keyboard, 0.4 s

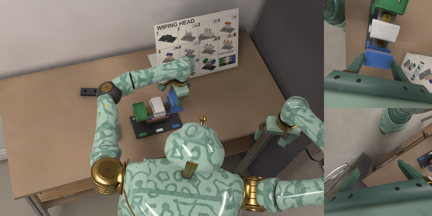R 518 1199 588, 0 100 0, -100 0 10, 110. L 181 1332 828, -1 100 0, -31 0 95, 72. Base. Camera 1506, 8 86 50, 100 -9 0

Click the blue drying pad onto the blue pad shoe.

L> d6 f17 w2 x10
